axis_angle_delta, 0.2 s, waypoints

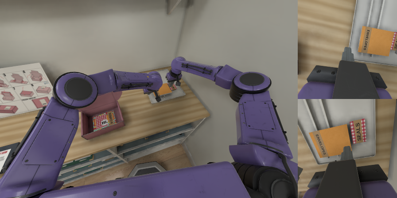R 659 -251 904, 19 3 -98, 15 -99 0, 0. L 596 -75 914, 43 8 -90, 16 -99 -1, 0. Base. Head -8 52. Camera 125 -11 1449, 61 -8 -79, -14 -99 0

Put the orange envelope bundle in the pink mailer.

right position: 0.3 -1.7 0.6; rotation: -0.13 0.92 -0.37 1.3; gripper: 0.0
left position: 0.5 -1.1 -0.1; rotation: -0.20 -0.33 -0.92 0.6; gripper: 0.0
base: 0.0 0.0 0.0
